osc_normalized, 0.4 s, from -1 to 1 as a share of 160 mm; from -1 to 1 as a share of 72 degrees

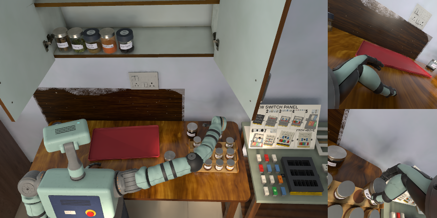R 509 -702 940, 1 1 -100, 91 -41 0, 40, tips 12 10 104, 17 63 105, 3 63 105. L 347 32 748, 24 -91 -34, -97 -26 0, 66, tips 13 0 104, 18 -79 106, 3 -79 106. Base. Camera -562 -459 2267, 68 5 -73, 3 -100 -4

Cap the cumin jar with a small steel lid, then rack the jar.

[-0.013, -0.066, -0.083, -0.003, 0.003, -0.016, 0.39, 0.000, 0.000, 0.000, 0.000, 0.000, 0.000, 0.000, 0.000, 0.000, 0.000, 0.000, 0.000, 0.000, 0.000, 0.000, -0.64, 0.000, 0.000, 0.000, 0.000, 0.000, 0.000, 0.000, 0.000, 0.000, 0.000, 0.000, 0.000]
